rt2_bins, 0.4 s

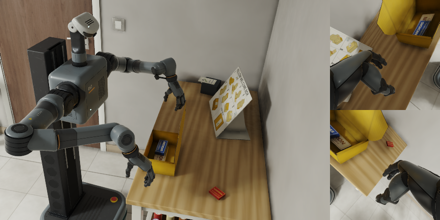R 446 -300 916, -23 -6 -97, 94 25 -24, 60, tips 17 8 124, 27 85 125, 6 85 125, -16 85 121. L 429 311 918, -23 9 -97, -90 36 25, 69, tips 17 -4 124, 27 -89 125, 6 -89 125, -16 -89 121. Base. Camera 775 -1254 1870, -20 82 -53, 96 27 6

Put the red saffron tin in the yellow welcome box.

0 128 127 128 128 128 128 95 128 128 128 128 128 128 128 128 128 128 128 128 129 127 128 128 128 128 72 128 128 128 128 128 128 128 128 128 128 128 128 141 128 135
